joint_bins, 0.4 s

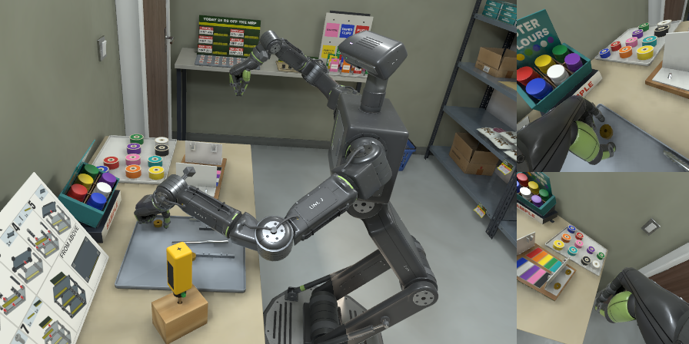R joints 97 72 -64 114 81 -91 40, 449 -325 1121, -1 1 -100, 100 1 -1, 0, tips 15 40 125, 17 51 126, 7 44 69, -10 41 61, -21 40 56. L joints 58 38 -51 73 72 -61 5, 616 201 874, -9 -23 -97, -93 37 0, 27, tips 15 -18 124, 15 -75 125, 6 -44 74, -10 -40 67, -21 -39 60. Torso joints 394. Base. Camera 303 1178 1652, 2 -87 -50, -99 -8 9

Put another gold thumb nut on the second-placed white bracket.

128 128 128 128 128 128 128 0 128 128 128 128 128 128 128 128 128 128 128 128 128 128 128 127 128 128 127 128 129 127 57 128 123 128 128 131 128 128 128 128 128 128 128 128 128 128 128 128 128 128
